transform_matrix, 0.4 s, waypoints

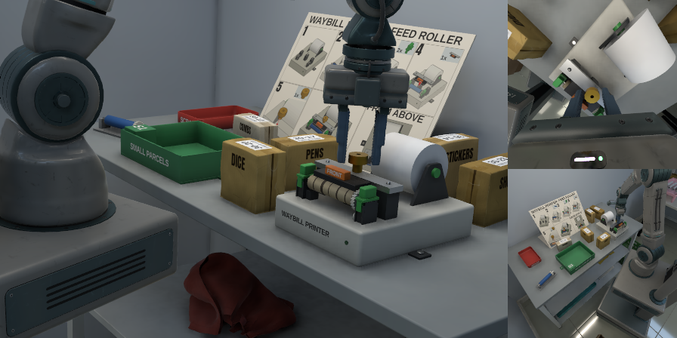R 362 -287 123, -1 1 -100, 55 -84 -1, 36. Base. Camera -580 -784 399, 78 56 -28, 59 -80 5
matrix: 0.837 0.547 -0.007 0.362 0.547 -0.837 0.006 -0.287 -0.002 -0.009 -1.000 0.123; gripper: 0.036
base: 0.000 0.000 0.000

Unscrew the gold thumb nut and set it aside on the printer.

matrix: 1.000 -0.010 0.000 0.362 -0.010 -1.000 0.005 -0.287 0.000 -0.005 -1.000 0.123
